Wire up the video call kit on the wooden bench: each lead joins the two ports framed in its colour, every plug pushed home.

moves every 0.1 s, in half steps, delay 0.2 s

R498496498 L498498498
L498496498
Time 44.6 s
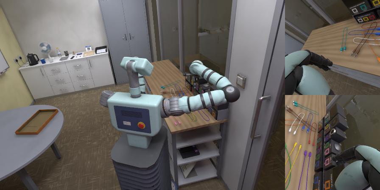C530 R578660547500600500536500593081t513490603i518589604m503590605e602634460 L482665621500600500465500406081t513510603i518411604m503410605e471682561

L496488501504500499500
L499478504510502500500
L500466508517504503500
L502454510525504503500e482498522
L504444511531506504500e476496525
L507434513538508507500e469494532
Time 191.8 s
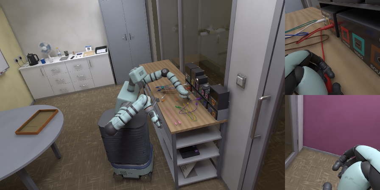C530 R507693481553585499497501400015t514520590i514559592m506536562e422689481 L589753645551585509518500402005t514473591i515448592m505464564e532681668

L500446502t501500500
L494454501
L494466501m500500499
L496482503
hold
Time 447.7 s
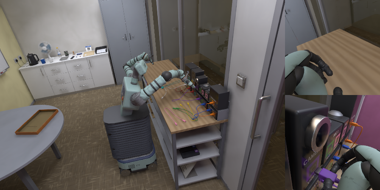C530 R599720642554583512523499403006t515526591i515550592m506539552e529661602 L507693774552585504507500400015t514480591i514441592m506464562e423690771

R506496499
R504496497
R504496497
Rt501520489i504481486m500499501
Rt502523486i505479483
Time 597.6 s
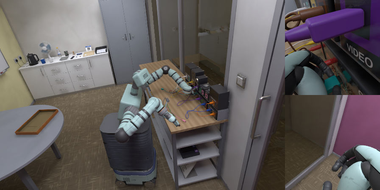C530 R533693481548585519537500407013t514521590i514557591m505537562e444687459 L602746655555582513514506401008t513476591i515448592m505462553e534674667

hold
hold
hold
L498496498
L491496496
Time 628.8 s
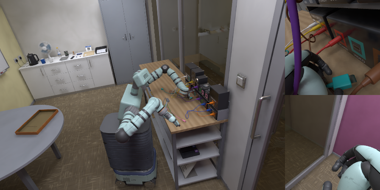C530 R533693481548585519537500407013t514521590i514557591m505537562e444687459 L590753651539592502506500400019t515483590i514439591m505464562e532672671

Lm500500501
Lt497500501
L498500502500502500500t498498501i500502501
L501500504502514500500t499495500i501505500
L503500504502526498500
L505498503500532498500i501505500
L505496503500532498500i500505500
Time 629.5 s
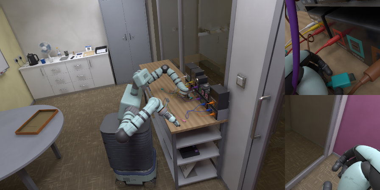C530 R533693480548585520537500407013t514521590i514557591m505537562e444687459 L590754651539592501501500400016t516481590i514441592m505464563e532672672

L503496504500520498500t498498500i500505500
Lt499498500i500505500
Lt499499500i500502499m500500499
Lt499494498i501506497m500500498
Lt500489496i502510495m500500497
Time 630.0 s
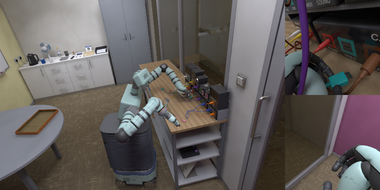C530 R533693481548585519537500407013t514521590i514557591m505537562e444687459 L591753651540591492481500402010t515477590i515447592m505464563e529671677

Lt500489496i502511495m500500497
L499494506m500500497
L502490510t500489495i502512494m500500497
L507490513
L507492515m500500497
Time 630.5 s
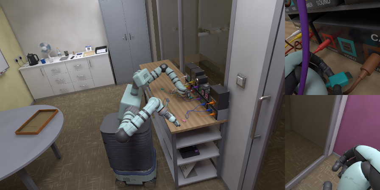C530 R533693481548585520537500407013t514521590i514557591m505537562e444687459 L591753651540591492481500402008t515476591i515448592m505464559e529671677

L507496515
L509500515
L507504513t501489495m500500498
L501508508
L501504504
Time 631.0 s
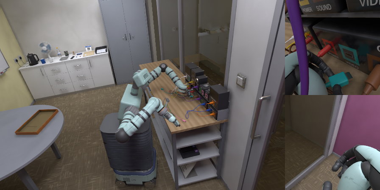C530 R533693481548585519537500407013t514521590i514557591m505537562e444687459 L594752654540591492481500402008t515476591i515448592m505463555e528671679

Lm500499499
L498498502
hold
hold
hold
hold
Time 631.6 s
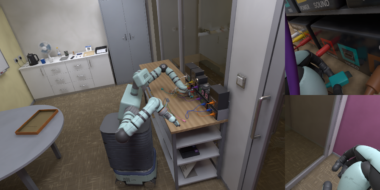C530 R533693480548585520537500407013t514521590i514557591m505537562e444687459 L594753655540591492481500402008t516476591i515448592m505462553e529672679

L498496502t500492497i502507496m500500502
Lt499500499i500499498m500501506
L498494502t498505501i499492499m500501507
L496486503t498506501i498491499m500500505
L494478503t499506500i499491500m500500504
L493472505500500502500i499491500
L487470508501500506500t500501499i499491501
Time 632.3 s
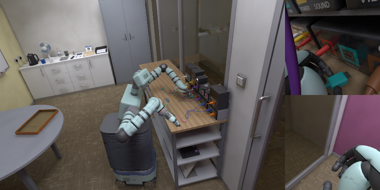C530 R533693480548585520537500407013t514521590i514557591m505537562e444687459 L594753655540591492481500402013t514480591i515445591m505463560e528672679

L483476509502500512500t500499500
L483480505503500516500i500500501
L488486502i500501500
L494494501501500504500i500503500
hold
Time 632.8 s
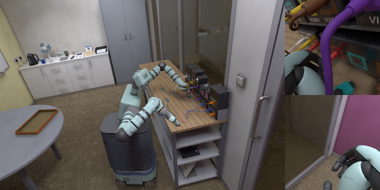C530 R533693481548585519537500407013t514521590i514557591m505537562e444687459 L591746656533594494481500402020t514482591i514436592m505464562e526668680

hold
L496500499500486502500t500498500i500503500
L495502495500472502500t500499499i500502499
L495502495500466502500t501496498i501505498m500500499
L495502495501466504500t500498500i500502500m500500501
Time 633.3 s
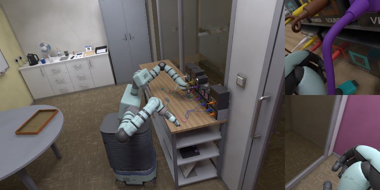C530 R533693481548585519537500407013t514521590i514557591m505537562e444687459 L590746656531595495482500402018t514482591i514439592m505464562e526667679

L495504495499468504500t500498500i500503500m500500499
L493506495498472502500t500500501i500499501m500500501
L494510499500484502500t500498500i500503500m500500499
L496514501500494500500t500500501i500499500m500500501
L496516503i500499500
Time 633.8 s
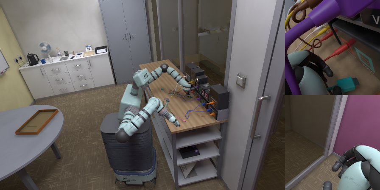C530 R533693481548585519537500407013t514521590i514557591m505537562e444687459 L589748654528596504515500401012t514478590i514444591m505464562e531670671

L496516503500502500500t500501500
L494508503500514500500
L493500503500528500500
L491498504500534500500
L491498504500532500500
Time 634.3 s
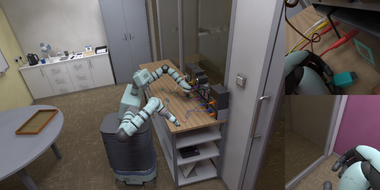C530 R533693480548585520537500407013t514521590i514557591m505537562e444687459 L588752654528596504514500401013t514479591i514443591m505464563e532672671

L494498503500520500500
hold
hold
L496502503501494494500t500497500i500502500
L494504503504488489500t500495500i500504500
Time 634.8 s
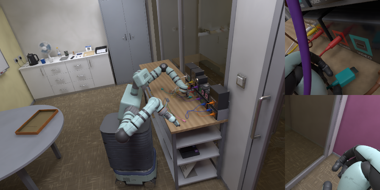C530 R533693481548585519537500407013t514521590i514557591m505537562e444687459 L587753654528596498492500400013t515479590i514443591m505464563e529670676

L494504503i500504500
L496502503502498498500i501505500
Li500505501
Lt499498500
Lt499497500i500505500
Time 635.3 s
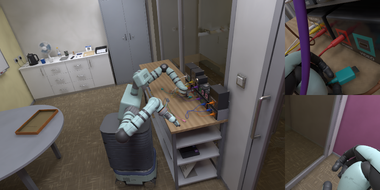C530 R533693480548585520537500407013t514521590i514557591m505537562e444687459 L587754655532595502498503400007t515475591i515447591m505464563e530671674

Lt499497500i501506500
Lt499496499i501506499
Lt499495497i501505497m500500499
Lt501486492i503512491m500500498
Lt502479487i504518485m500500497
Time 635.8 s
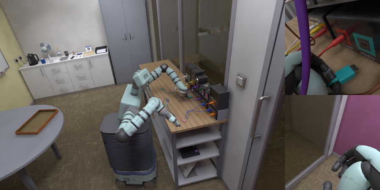C530 R533693480548585520537500407013t514521590i514557591m505537562e444687459 L587754655532595502498503400001t516473591i516455592m505464563e530671674

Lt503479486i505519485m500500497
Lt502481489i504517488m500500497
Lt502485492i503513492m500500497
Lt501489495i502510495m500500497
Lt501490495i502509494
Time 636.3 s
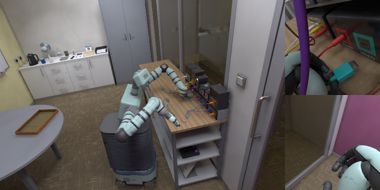C530 R533693481548585519537500407013t514521590i514557591m505537562e444687459 L587754655532595502498503400000t516467588i517460589m506463559e530671674

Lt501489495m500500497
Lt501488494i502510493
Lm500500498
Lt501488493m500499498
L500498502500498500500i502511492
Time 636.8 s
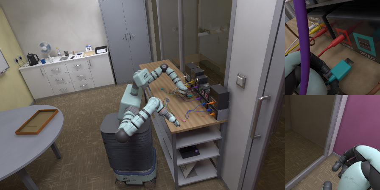C530 R533693481548585519537500407013t514521590i514557591m505537562e444687459 L587754655532595502498503400000t515467590i517460591m506463555e530671674

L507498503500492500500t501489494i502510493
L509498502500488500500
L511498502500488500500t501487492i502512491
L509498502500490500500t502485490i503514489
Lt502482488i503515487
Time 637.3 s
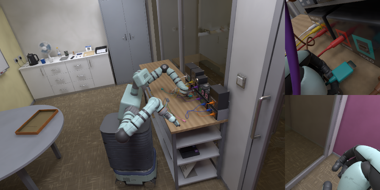C530 R533693481548585519537500407013t514521590i514557591m505537562e444687459 L588754655532595503502503400000t515467590i517460591m506462553e531672673

Lt503480487i504517485
Lt503479485i504518483
Lt504478483i505519481
hold
Lt503481486i504516485m500500501
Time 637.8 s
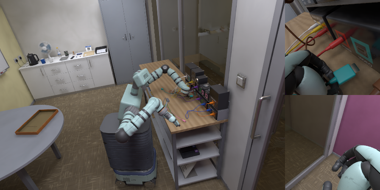C530 R533693481548585519537500407013t514521590i514557591m505537562e444687459 L589754655532595505507503400000t515466590i517460591m506462553e532672671

Lt501494495i501502495m500501504
L496496503t499509500i498486500m500501507
Lt499515501i498482501m500501507
L498496502t499516502m499500507
Lt499513501i498492501m499499506
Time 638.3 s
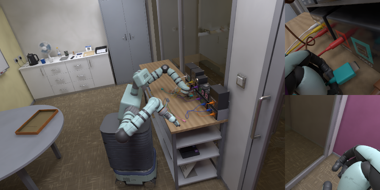C530 R533693481548585519537500407013t514521590i514557591m505537562e444687459 L589754655532595505507503400000t515467589i517456590m506463556e532672671

hold
Lt500505500i499498500
L498496502
hold
L498490500t500501500
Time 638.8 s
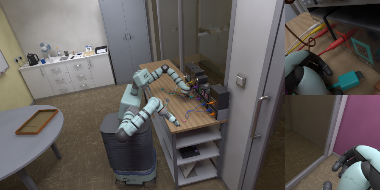C530 R533693481548585519537500407013t514521590i514557591m505537562e444687459 L589754655532595505507503400019t514484591i514441592m505463564e532672672

L496482501t500499500m501500500
L494476501m500500499
L494474501t500497500m500500498
L494470501500500498500m500501498
L490464500499500496500t500498500i500501500
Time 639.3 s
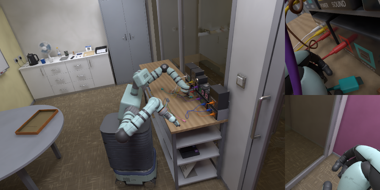C530 R533693481548585519537500407013t514521590i514557591m505537562e444687459 L589750655532595505507503400019t514483591i514440592m505463564e531670672

L484458499501500494500
L482456499501500494500t500499500
L486466499501500494500
hold
L498494500
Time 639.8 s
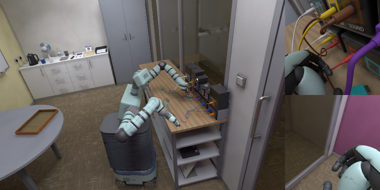C530 R533693481548585519537500407013t514521590i514557591m505537562e444687459 L586740655536593505507503400016t514481591i514441592m505464562e526664674

hold
L498498502
Lt501501501i500498502
Lt501506508i499492509
Lt500516513i498481513
Lt501524511i499475509
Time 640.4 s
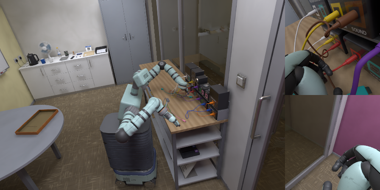C530 R533693481548585519537500407013t514521590i514557591m505537562e444687459 L585739655537593505507503400016t514481591i514441592m505464562e526663674

Lt499523505i500480503
Lt498514500
Lt498507499
hold
hold
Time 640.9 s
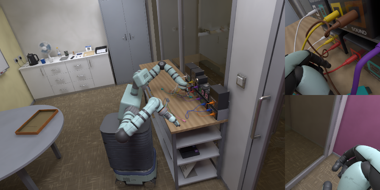C530 R533693481548585519537500407013t514521590i514557591m505537562e444687459 L585739655537593505507503400058t514508604i512412604m505464562e526663674

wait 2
L498496500498500502500t500496501i500505501
L498496500498502502500t500490501i500510501
L500498502498504502500t500487501i500512500
L500498502500504502500t500487500i500508499
L498498500500504502500t500488500i500508499
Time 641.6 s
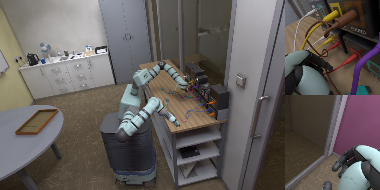C530 R533693481548585519537500407013t514521590i514557591m505537562e444687459 L585739655536593504506502400049t513504604i513421606m505464562e526663675

L498498500498504502500t500488500i500511500
L500498502498504502500t500487500i500512500
Lt500490500i500512500
L498498500498504502500t500491500i500505500
L498500500t500493500i500505500
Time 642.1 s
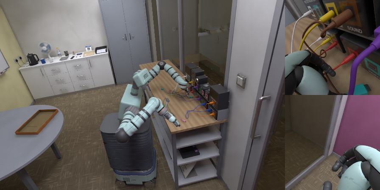C530 R533693481548585519537500407013t514521590i514557591m505537562e444687459 L586739655534594503502502400022t513485605i513437605m505464562e525663675

L498500500500504502500t500497500i500504500
L500500502500504502500t500500499i500502500
L500500502498504502500t501490497i502511497m500500499
L498500500498504502500t500499500i500501500m500499500e505512505
Lt500494499i500507498e505514507
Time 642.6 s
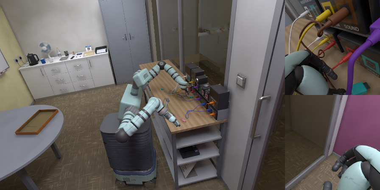C530 R533693481548585519537500407013t514521590i514557591m505537562e444687459 L586740654532595501499502400012t513478604i513444605m505464562e525663676

L498500502500504502500t501486495i502515494m500500498
L500502502498504502500t499502501i499497501m500500501
L500500500498504502500m500500501
L498500500500504502500t499509503
L498502500500504502500
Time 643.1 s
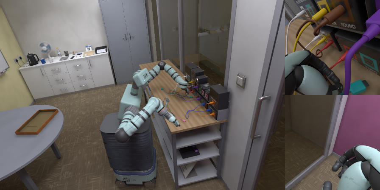C530 R533693481548585519537500407013t514521590i514557591m505537562e443687459 L586741654530595499495501400000t513470603i514453604m505463562e526665678

Li500498500
L500500502498504502500
L500502502
L498504502500504502500
L498502500500504502500
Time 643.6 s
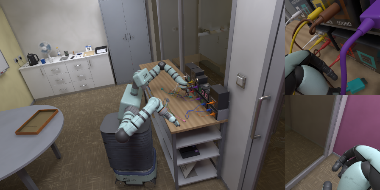C530 R533693481548585519537500407013t514521590i514557591m505537562e443687459 L586742654528596498491500400010t512476605i513445605m505463563e526665678

L498502500498504502500
L500502500498504502500
L500502502
L498500502500502500500
hold
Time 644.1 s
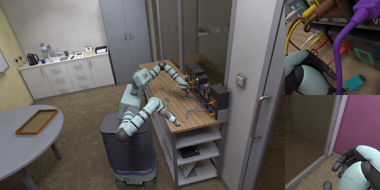C530 R533693481548585519537500407013t514521590i514557591m505537562e443687459 L587744654525597497488500401010t512477605i513445605m505463563e526666678

hold
L500506500
L502514500
L502516500
L500514500
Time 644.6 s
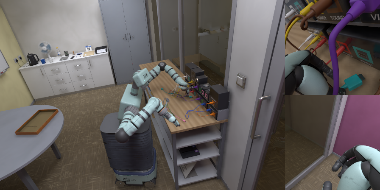C530 R533693481548585519537500407013t514521590i514557591m505537562e443687459 L587745654525597497487500401010t512477605i513445605m505463563e526667678

L498510502
L498508502
hold
hold
hold
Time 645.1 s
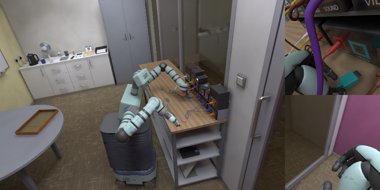C530 R533693481548585519537500407013t514521590i514557591m505537562e443687459 L587749654525597497487500401010t513477605i513445605m505463563e528669678

L494500501499498492500
L492502501499498484500
L494504501499498482500
L494504501499496482500
L492504501498496480500t499500499
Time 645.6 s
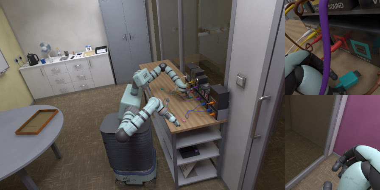C530 R533693481548585519537500407013t514521590i514557591m505537562e443687459 L587749653533594496488500401010t513477605i513445605m505463563e528669678

L492504501497498482500
L496502501498498490500
Lt498500500
Lt497500500
hold
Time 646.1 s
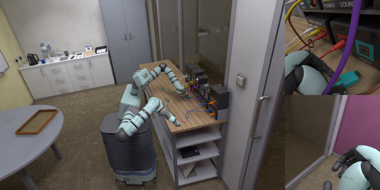C530 R533693481548585519537500407013t514521590i514557591m505537562e443687459 L586750653546589496491500400010t514476604i513445605m505463563e527670680

Lt498499500i500502500
Lt498497500i500505500
hold
Lt499496500i501505500
Li501505500
Lt499496500i501505500
Lt498495500i500505500
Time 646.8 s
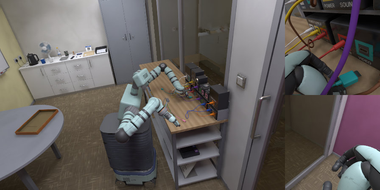C530 R533693480548585520537500407013t514521590i514557591m505537562e443687459 L586750653546589496491500400006t514475604i513450605m505463563e527671680

Lt498495500i500505500
Lt498494500i500505499
Lt499497499i501503499
Lt501478491i504521490m500500498
Lt504461478i508536475m500500497
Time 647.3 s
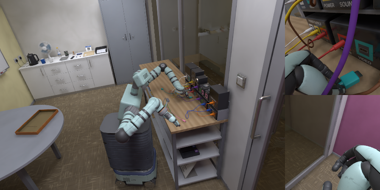C530 R533693481548585520537500407013t514521590i514557591m505537562e443687459 L586751653546589496491500400000t514472605i514456606m505463563e527671680

Lt507452464i512543459
Lt505457471i510539467m500500497
Lt504463478i508534475
Lt502474486i506526483m500500497
Lt502472485i506528482
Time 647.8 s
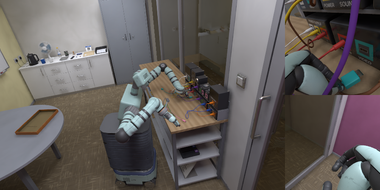C530 R533693481548585520537500407013t514521590i514557591m505537562e443687459 L586750653546589496491500400000t514466603i515461604m505463559e527670680

L498500502t504468481i508532477m500500497
Lt504466480i508533475
Lt504465478i508534473m500500498
Lt505464478i509535473
Lt505463477i508535472
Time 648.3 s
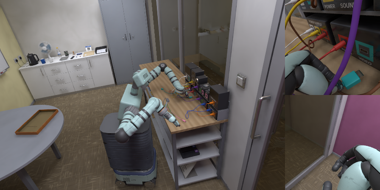C530 R533693480548585520537500407013t514521590i514557591m505537562e444687459 L586750653546589496491500400000t514466604i515460604m505463555e527670680

Lt506462476i509535471
Lt506462475i509536470
Lt507461473i509537468
L498498502t508463475i509536470
Lt508467480i508532475
Lt508475485i505522482
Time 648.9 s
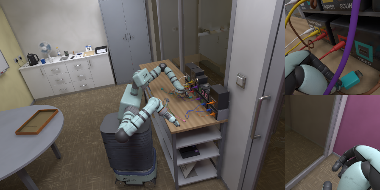C530 R533693480548585520537500407013t514521590i514557591m505537562e443687459 L586750653546589496491500400000t510465603i515461604m505463554e527670680

Lt507487493i501508494m500501501
Lt507486492i501507494
Lt508485491i503510491m500501501
L498498502t507490494i502506494m500501501
L498500502t502508503i498487507m500503504
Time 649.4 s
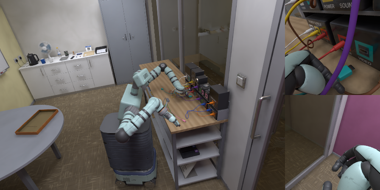C530 R533693481548585519537500407013t514521590i514557591m505537562e443687459 L586750653545589496491500400000t509449596i518478595m505461554e527670680

L496500503t498527507i494465512m500504506
Lt502533508i494460512
L498498502t504530506m500501504
Lt507526504i498481503
Lt504520502i499491501m500500502
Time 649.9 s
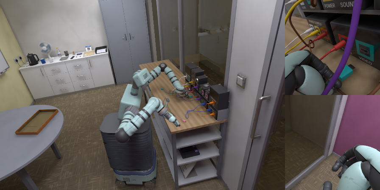C530 R533693481548585519537500407013t514521590i514557591m505537562e443687459 L586750653546589496491500400000t507463600i515458602m505464559e527670680

Lt503515500i500494500
Lt501510500i499495500
Lt500504500i500498500
Lt499501500
L498496500t499499500
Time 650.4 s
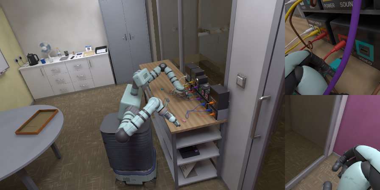C530 R533693481548585519537500407013t514521590i514557591m505537562e443687459 L586751653545589496491500400026t515489604i513437605m505464562e527670680

L498496500t499498500i500501500
Lt498497500
L498496502t499496500i500502500
Lt499496500
Lt499497501
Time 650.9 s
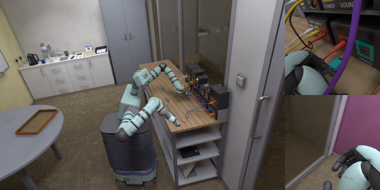C530 R533693481548585519537500407013t514521590i514557591m505537562e443687459 L586750653545589496491500400024t514487604i513437605m505464562e527670680

L498496500t498497501
L502496500t498498500
L508498499501500504500t498498500
L512500500501502506500
L512500500501502506500t500500499
